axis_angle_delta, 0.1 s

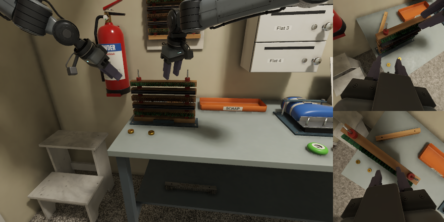R 199 -55 246, 34 19 -92, 71 -69 12, 42. L 118 157 258, 52 -41 -75, -62 -79 0, 41. Base. Camera -514 -140 402, 90 14 -41, 14 -99 -3

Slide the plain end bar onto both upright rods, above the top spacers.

right position: 4.5 3.1 0.3; rotation: -0.46 0.24 0.86 17.5
left position: -0.3 0.3 -0.1; rotation: 0.09 -0.21 -0.97 1.6
